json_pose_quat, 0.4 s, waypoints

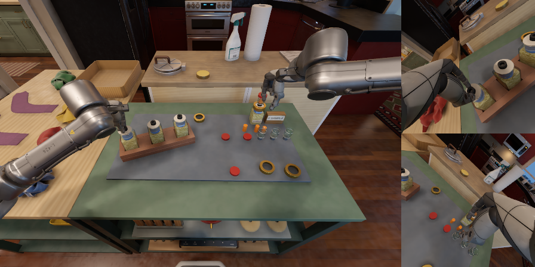R 625 -237 255, 0 0 -100, 98 20 0, 22, tips 14 24 134, 17 77 135, 7 47 80, -11 43 71. L 596 297 161, 1 1 -100, -98 -19 -2, 7, tips 16 -35 134, 17 -68 135, 7 -48 70, -11 -45 61. Base. Head 0 46. Camera 136 0 600, 69 0 -72, 0 -100 0
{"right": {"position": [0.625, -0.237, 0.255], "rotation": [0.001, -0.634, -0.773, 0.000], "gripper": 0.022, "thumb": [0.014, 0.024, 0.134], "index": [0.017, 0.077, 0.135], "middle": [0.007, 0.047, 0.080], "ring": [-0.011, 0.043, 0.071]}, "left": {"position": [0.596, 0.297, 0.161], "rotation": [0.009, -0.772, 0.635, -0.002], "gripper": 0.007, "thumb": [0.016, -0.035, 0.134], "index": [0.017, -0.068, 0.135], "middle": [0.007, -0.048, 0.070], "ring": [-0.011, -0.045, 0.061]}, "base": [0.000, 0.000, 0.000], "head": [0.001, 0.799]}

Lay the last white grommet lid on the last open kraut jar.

{"right": {"position": [0.625, -0.237, 0.256], "thumb": [0.014, 0.025, 0.134], "index": [0.016, 0.076, 0.135], "ring": [-0.011, 0.044, 0.071]}, "left": {"position": [0.596, 0.297, 0.156], "gripper": 0.009, "thumb": [0.016, -0.033, 0.134], "index": [0.017, -0.070, 0.136], "ring": [-0.011, -0.045, 0.062]}}
